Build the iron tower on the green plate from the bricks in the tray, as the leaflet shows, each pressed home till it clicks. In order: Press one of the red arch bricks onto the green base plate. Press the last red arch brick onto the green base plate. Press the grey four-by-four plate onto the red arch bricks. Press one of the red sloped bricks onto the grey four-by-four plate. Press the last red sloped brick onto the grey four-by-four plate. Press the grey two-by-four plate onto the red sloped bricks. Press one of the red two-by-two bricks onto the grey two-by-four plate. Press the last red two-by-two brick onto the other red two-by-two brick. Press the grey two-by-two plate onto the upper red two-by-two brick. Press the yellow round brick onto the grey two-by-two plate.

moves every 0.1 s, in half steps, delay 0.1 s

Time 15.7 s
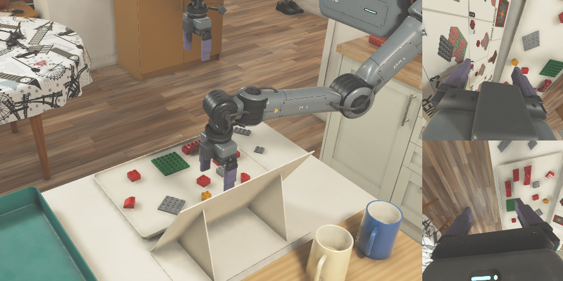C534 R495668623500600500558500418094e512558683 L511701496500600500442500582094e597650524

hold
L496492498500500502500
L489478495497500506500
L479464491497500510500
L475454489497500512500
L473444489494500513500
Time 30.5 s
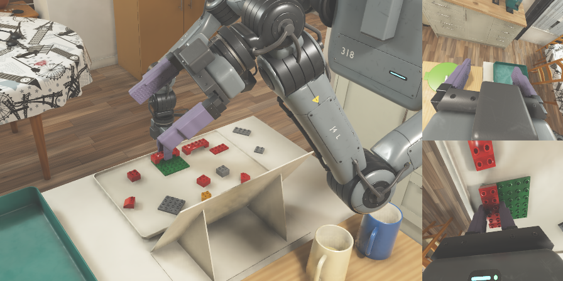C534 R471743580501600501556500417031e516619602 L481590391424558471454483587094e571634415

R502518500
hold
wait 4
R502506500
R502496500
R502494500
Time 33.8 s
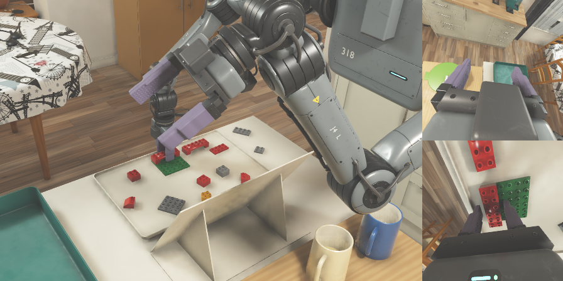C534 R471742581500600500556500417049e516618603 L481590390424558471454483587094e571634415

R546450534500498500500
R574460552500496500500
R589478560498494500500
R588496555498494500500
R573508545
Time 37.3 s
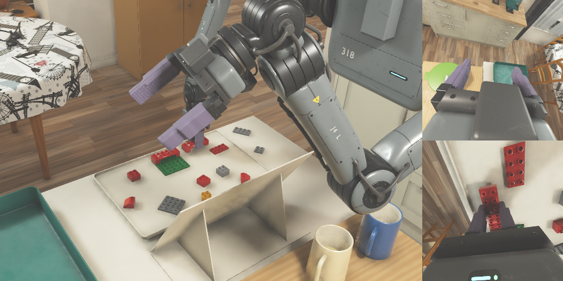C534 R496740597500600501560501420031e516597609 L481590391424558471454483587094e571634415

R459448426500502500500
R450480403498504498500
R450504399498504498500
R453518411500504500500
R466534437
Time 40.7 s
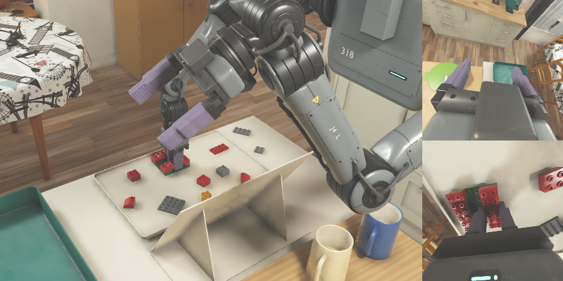C534 R480743568500600500557500418031e518621603 L481590391424558471454483587094e571634415

hold
hold
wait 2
R504512500
R504500500
R504494500
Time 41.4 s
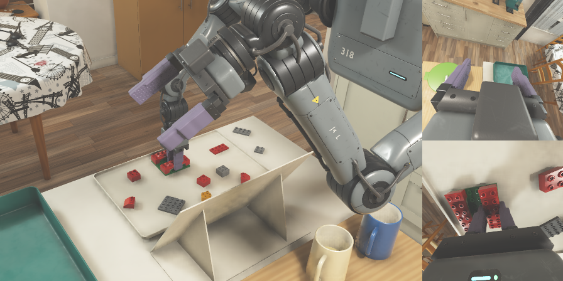C534 R480743568500600500557500418031e518621603 L481590390424558471454483587094e571634415

R500490500500500500500
hold
R498496500
hold
R500500500
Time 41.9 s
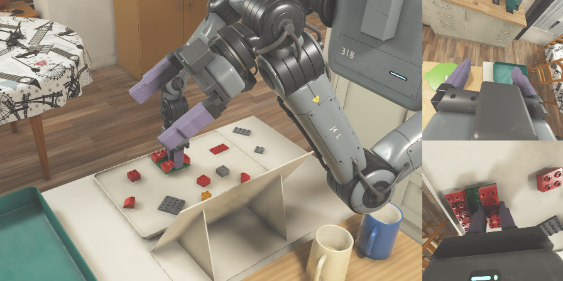C534 R480742568500600500557500418031e518619604 L481590391424558471454483587094e571634415

hold
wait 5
R500504500
R500508500
R500510500
R500508500
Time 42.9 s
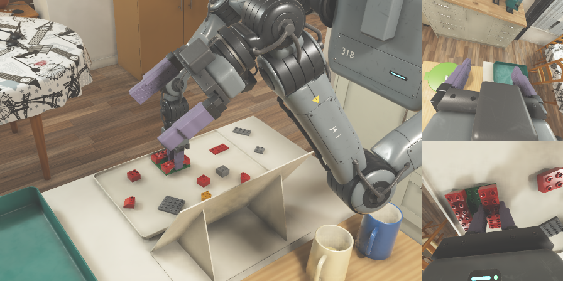C534 R480743568500600500557500418031e518620603 L481590390424558471454483587094e571634415

R500508500
R500514500
R502520500
R502524500
R502524500
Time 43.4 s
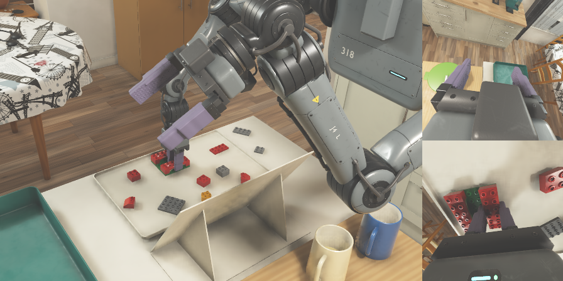C534 R480744568500600499557500418031e519621603 L481590391424558471454483587094e571634415

hold
R502522500
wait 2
R502508500
R502498500
R502494500
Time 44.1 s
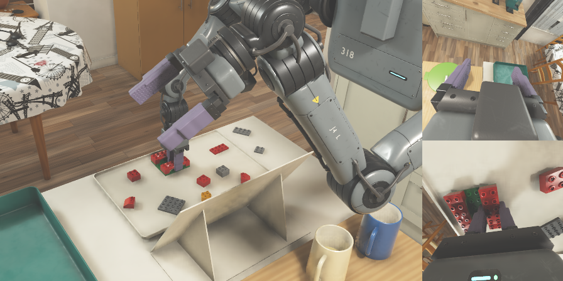C534 R480744568500600500557500418031e518621603 L481590390424558471454483587094e571634415

hold
hold
hold
R500504500
R500506500
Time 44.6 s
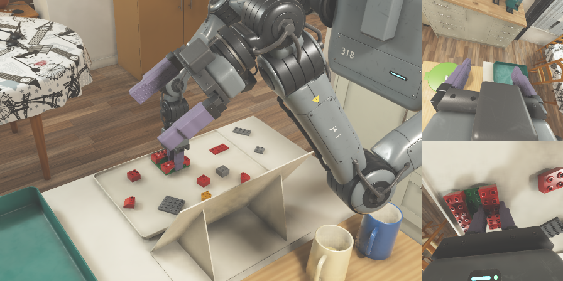C534 R480744568500600500557500418031e518621603 L481590391424558471454483587094e571634415

R500504500
hold
hold
R500502500500500500518
hold
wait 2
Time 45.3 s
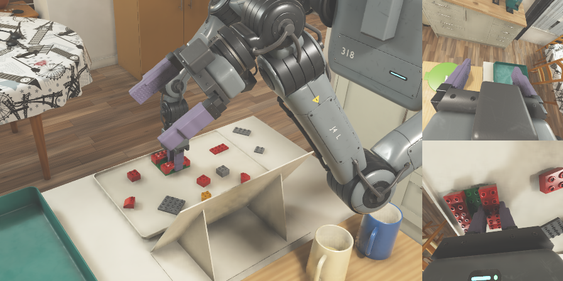C534 R480744568500600500557500418036e519621603 L481590391424558471454483587094e571634415

hold
hold
R502498500
R502486498
R499470496500498500500
R498448482500492500500
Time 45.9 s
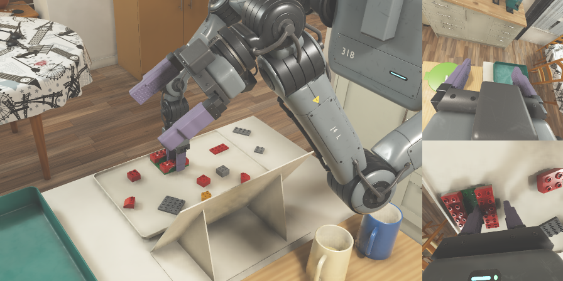C534 R480741567500600500557500418049e518618604 L481590390424558471454483587094e571634415

R499438458500484500500
R500454423500472500500
R501476395500462500500
R501492381500456498500
R501498383500456500500
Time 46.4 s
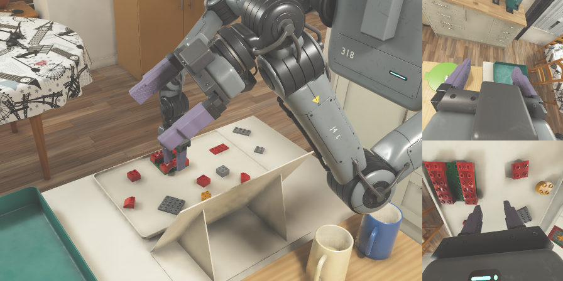C534 R480731548500600500575500434049e515619602 L481590390424558471454483587094e571634415

R500502391500460500500
R500506405502464500500
R499516427502472500500
R500526450500482500500
R501528476500492500500
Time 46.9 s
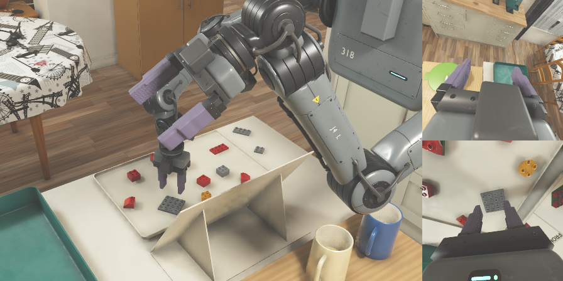C534 R480733523500600500593500463049e511635585 L481590390424558471454483587094e571634415

R501522494
R500512500
hold
hold
hold
R500504502500500500532
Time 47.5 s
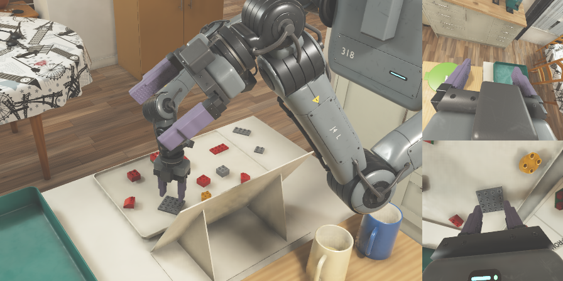C534 R480737521500600500593500464049e511638581 L481590390424558471454483587094e571634415

R498508502
R498514502
R498520502
R498524502
R498524502
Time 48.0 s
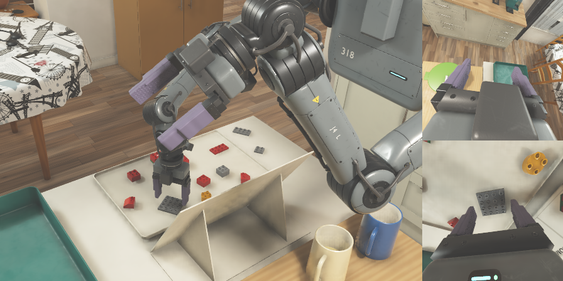C534 R480741522500600501593500464081e512640580 L481590391424558471454483587094e571634415

R500520500
R500518500
R500514500
R500510500
R500508500
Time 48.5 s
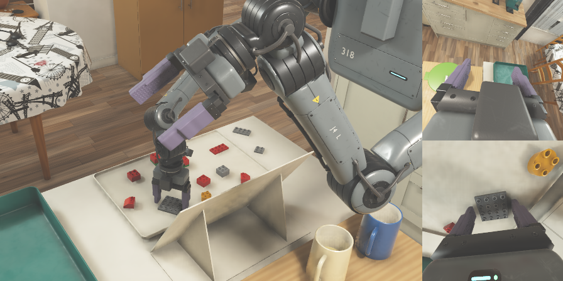C534 R479746522500600501593500464081e512641579 L481590390424558471454483587094e571634415

R500506500
hold
hold
hold
R500500500500500500460
R500500500500500500460
R500500500500500500460
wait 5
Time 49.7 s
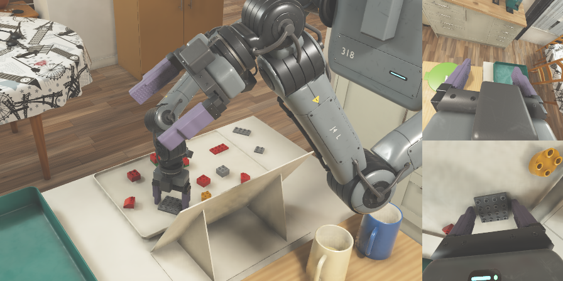C534 R479747522500600500593500464081e513642578 L481590391424558471454483587094e571634415

R500500500500500500460
R500500500500500500490
R500490500500500500490
R500476502500500500490
R498458518500492500500
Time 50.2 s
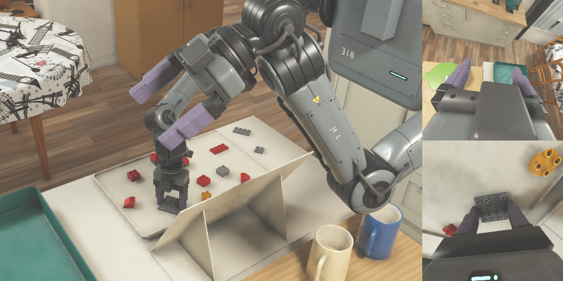C534 R480746522500600500593500464063e512642579 L481590390424558471454483587094e571634415

R496442544500476500500
R492446578500460500500
R493468606500446498500
R493486620498436498500
R490492624498434500500
